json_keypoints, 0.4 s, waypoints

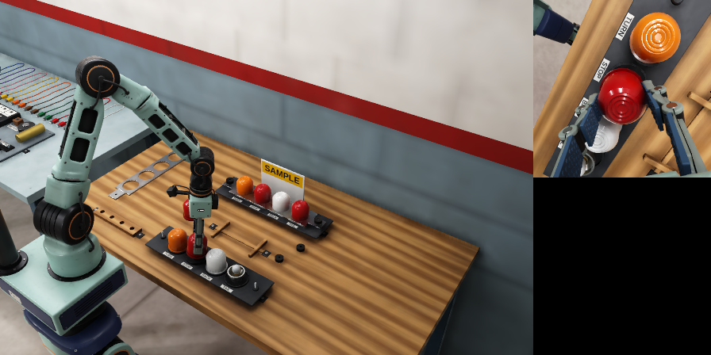R 342 -132 98, -11 8 -99, 71 71 -2, 57. Base. Camera -474 -1001 1190, 65 48 -59, 59 -81 -1
{"arm": {"points": [354.9, -141.3, 217.3, 314.7, -159.2, 99.2, 369.0, -104.9, 97.5]}, "base": [0.0, 0.0, 0.000]}

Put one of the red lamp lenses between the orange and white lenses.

{"arm": {"points": [349.6, -133.6, 206.4, 318.6, -149.3, 86.7, 365.8, -101.7, 87.0]}, "base": [-0.1, 0.8, 0.000]}
